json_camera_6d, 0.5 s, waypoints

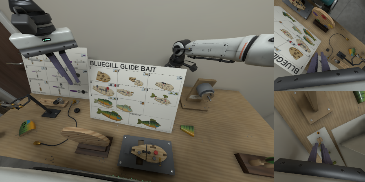R 182 -20 594, -5 65 76, -72 50 -48, 16. L -253 -44 363, 0 70 72, -80 43 -42, 13. Base. Head 7 46. Camera 458, 0 -69 -72
{"right": {"position": [0.182, -0.020, 0.594], "rotation": [0.690, 0.575, -0.440, -0.722, 0.501, -0.477], "gripper": 0.016}, "left": {"position": [-0.253, -0.044, 0.363], "rotation": [0.604, 0.572, -0.554, -0.797, 0.432, -0.423], "gripper": 0.013}, "base": [0.000, 0.000, 0.000], "head": [0.121, 0.803]}

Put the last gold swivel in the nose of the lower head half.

{"right": {"position": [0.178, -0.012, 0.610], "rotation": [0.710, 0.561, -0.426, -0.702, 0.515, -0.492], "gripper": 0.016}, "left": {"position": [-0.253, -0.044, 0.363], "rotation": [0.604, 0.573, -0.554, -0.797, 0.432, -0.423], "gripper": 0.013}, "base": [0.000, 0.000, 0.000], "head": [0.119, 0.804]}
